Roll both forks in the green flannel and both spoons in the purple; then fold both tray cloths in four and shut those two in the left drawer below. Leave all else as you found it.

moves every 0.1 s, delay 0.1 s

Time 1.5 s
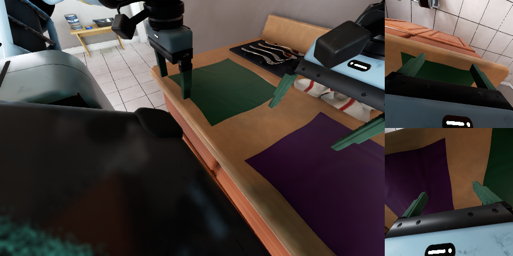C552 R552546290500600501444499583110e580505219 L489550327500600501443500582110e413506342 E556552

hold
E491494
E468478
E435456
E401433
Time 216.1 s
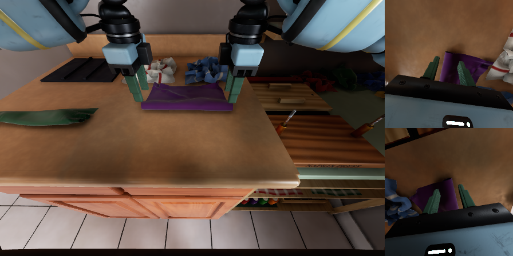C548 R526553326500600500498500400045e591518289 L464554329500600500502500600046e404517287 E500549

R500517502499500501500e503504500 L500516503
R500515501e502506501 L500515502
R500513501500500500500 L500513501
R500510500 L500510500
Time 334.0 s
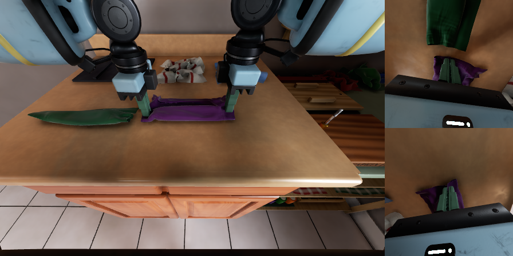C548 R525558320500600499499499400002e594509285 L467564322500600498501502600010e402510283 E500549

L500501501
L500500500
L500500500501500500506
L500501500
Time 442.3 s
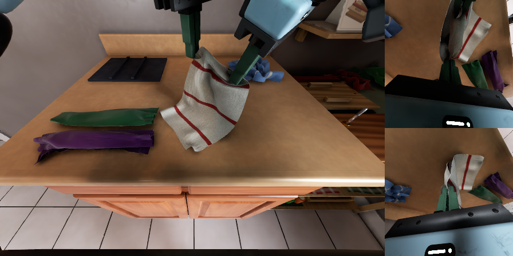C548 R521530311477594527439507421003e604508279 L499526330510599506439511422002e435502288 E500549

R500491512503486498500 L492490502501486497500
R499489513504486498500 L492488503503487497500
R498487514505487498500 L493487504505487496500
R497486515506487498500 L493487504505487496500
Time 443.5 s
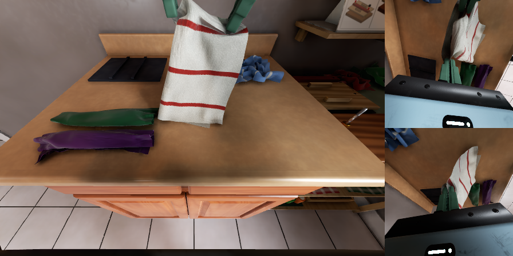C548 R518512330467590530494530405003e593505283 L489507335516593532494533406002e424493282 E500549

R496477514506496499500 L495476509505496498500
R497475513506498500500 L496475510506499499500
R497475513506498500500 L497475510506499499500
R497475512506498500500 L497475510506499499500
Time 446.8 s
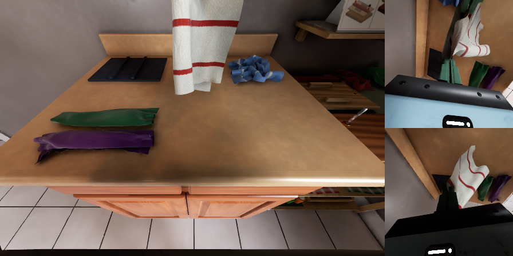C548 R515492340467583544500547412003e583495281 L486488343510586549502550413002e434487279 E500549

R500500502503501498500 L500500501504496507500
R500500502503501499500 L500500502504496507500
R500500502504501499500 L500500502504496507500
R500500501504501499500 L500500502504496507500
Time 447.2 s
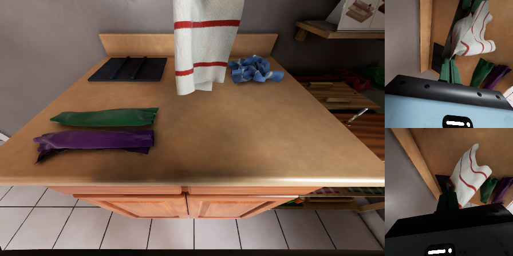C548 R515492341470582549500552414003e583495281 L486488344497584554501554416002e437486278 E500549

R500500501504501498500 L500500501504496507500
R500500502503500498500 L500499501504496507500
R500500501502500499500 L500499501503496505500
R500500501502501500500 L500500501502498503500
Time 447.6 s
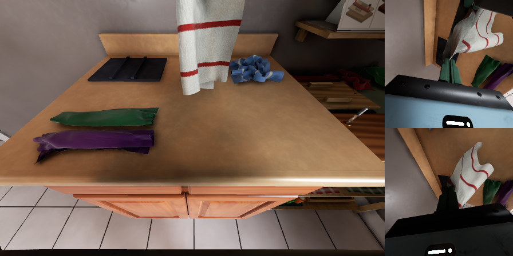C548 R515492342472580553501555417003e584495281 L486488344486580558501559419002e440485277 E500549

L500500501501499502500
hold
hold
hold
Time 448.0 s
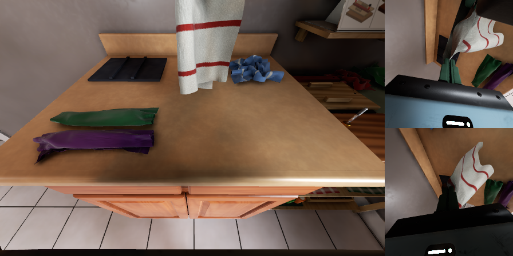C548 R515492342472579554500556417003e584495281 L486488345485580558501559419002e441485277 E500549

hold
hold
R500500500500500499500
hold
hold
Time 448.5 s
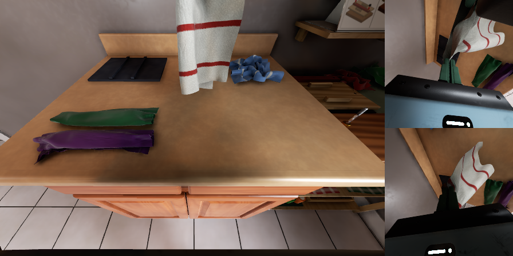C548 R515492342472579554501557418003e584495281 L486488345485580558501559419002e441485277 E500549

L500501500
L500503500
R500501501 L500505501
R500501501 L500506501501501501500
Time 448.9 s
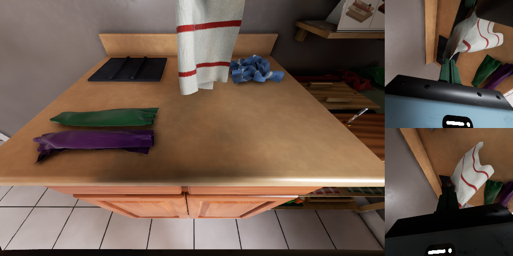C548 R515493342472579554501557418003e584495281 L486489345485580558501559419002e441485277 E500549

R501501501 L500507502
R501500501 L499508502
R501500501 L499509502501501502500
R500500501 L500510501501502502500
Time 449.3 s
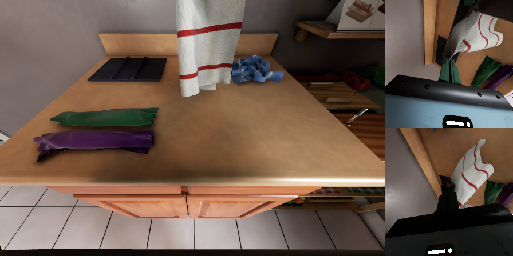C548 R515494343473579555501557418003e585495281 L486491345487580558502559419002e439487279 E500549

R501500501 L500510501502502502500
R501499501 L499510502
R501499501 L499509502
R501498501 L500507501502502504500
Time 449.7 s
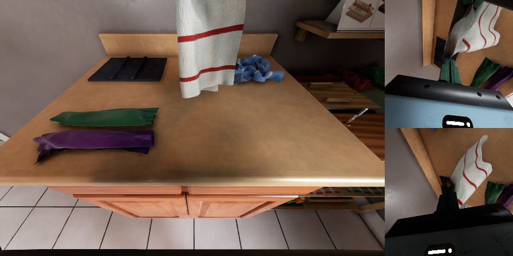C548 R515495343473579556501558419003e585496281 L486494346488581558503558419002e436488280 E500549

L501506501
R501497500
hold
hold
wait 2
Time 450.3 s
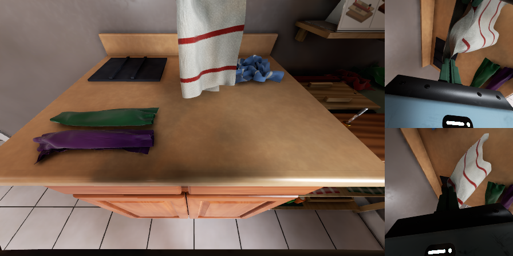C548 R515495343473578556501558419003e585496281 L486494346489581557503558418002e436489280 E500549

hold
R499497500497500501500 L498503501503503504500
R497498501496499502500 L496503501503504503500
R496499502495499504500 L495503502502505501500
R496500502494498506500 L495503502502507499500
R495501503494498506500 L495501502503509498500
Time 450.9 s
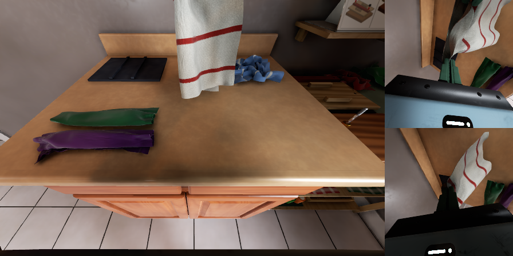C548 R514495344470578554502557418003e585497282 L484495347492582557502557418002e433490281 E500549

R495502503494498505500 L494500501502508497500
R493503501496498504500 L494500502500505497500
R496503501497499503500 L496500502499503497500
hold
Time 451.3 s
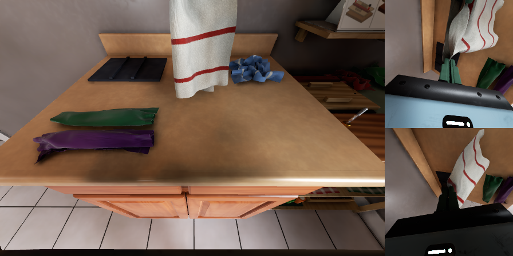C548 R512496345463579549500552415003e583499283 L482495347500581559497559419002e427492282 E500549

hold
hold
L500500500
hold
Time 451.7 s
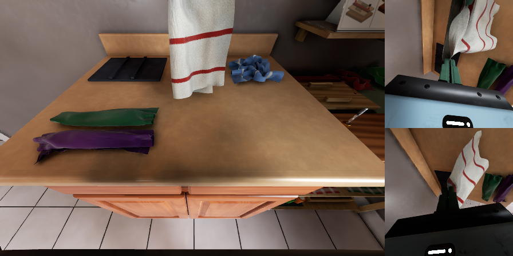C548 R511496345462579548500551414003e583499284 L481495347502581559497559419002e426492282 E500549

hold
hold
hold
hold
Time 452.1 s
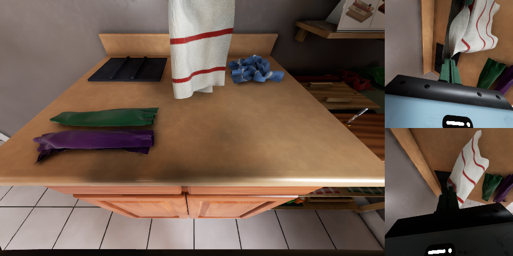C548 R511496345462579548500551414003e583499283 L481495347502581559497559419002e426492282 E500549

hold
R499502503501499500500 L500501503
R499504506 L500503506
R499508509501500500500 L500505509499499499500
R500510511501500500500 L499506511498499498500
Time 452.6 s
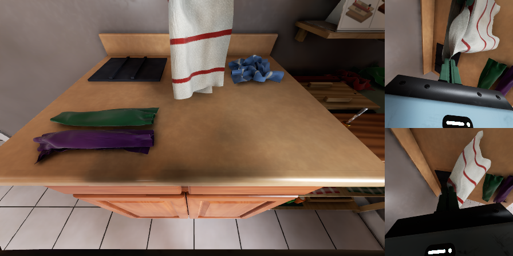C548 R511497346462579548501552415003e583500284 L481496349502581559497559419002e427493282 E500549

R499512510 L499508510498499498500
R499512507 L500509507498499498500
R499514501499500500500 L500511501497499499500
R500516496497500500500e506504501 L500513496496500500500
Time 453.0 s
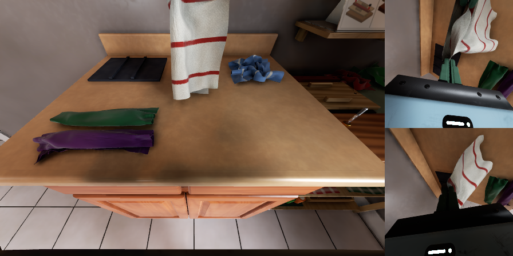C548 R511502350462579549501553415003e584503286 L481500353503583556500556417002e428495284 E500549

R500515492495500500500 L499514492495500500500
R500514489495500500500 L499513488495500500500
R500514485494500500500 L499513486494500500500
R501513484494500499500 L500513484494500500500
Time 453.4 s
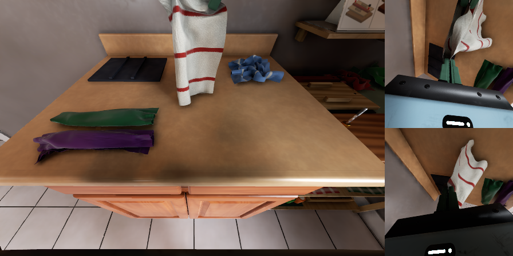C548 R511509346462582543501547412003e587505286 L481506349503587550500550413002e425498285 E500549

R501512484494500499500 L499512484494500500500e492502500
R499512483494500500500 L499511484494500500500
R499512483494500500500 L499511483494499500500
R501513483494499500500 L500512483494500500500
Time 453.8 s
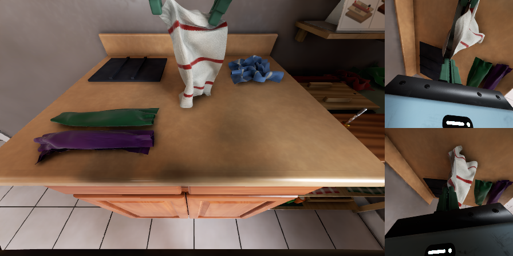C548 R511514339462585536501539408003e589508286 L481511342503591542500542409002e422499286 E500549

R501512484494499500500 L500512483494500500500
R500512483494500500500 L500512483494500500500
R499511482494500500500 L500511483494500500500
R500511482494500500500 L499511483494500500500e492499497
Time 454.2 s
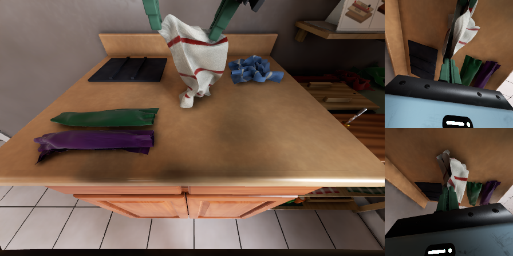C548 R511520332462588528501531405003e592511286 L481516334503594534500534406002e420502286 E500549

R500511483494500500500 L499511483494500500500e492494495
R500511483494500500500 L499511483494500500500e493498497
R500511482494500500500 L500511482494500500500e495501499
R501511483494500500500e506503498 L499512483493499500500e494499498
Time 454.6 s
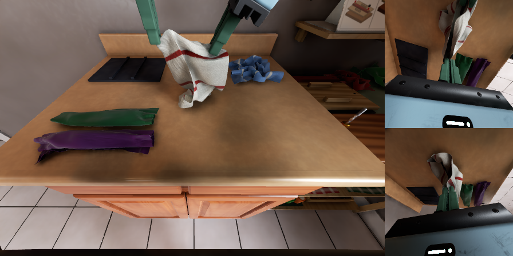C548 R511524324462590521501523403003e594513286 L481521327504597526500526403002e417501285 E500549

R500511483494500500500 L499510483493499500500e494496496
R500510483494500500500 L500510483494500500500e494498497
R500510484494500500500 L500510484494500500500
R500509485494500500500 L499509486495500500500
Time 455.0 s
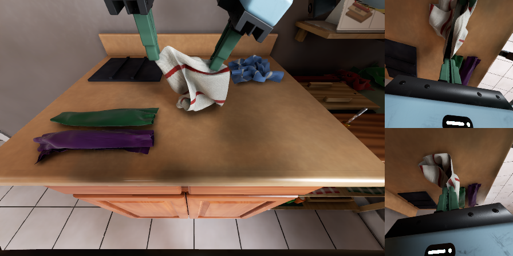C548 R511529317462592513501514401003e596514286 L481525319504598517501517401002e414500284 E500549

R500508488495500500500 L499507488496500500500
R500505491 L500505491497500501500
L500503496
R501501499
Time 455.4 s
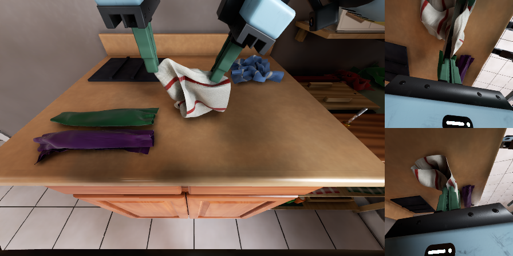C548 R511532312462592508501509400003e597516286 L481528315503599512501512401002e413501284 E500549

hold
hold
hold
hold
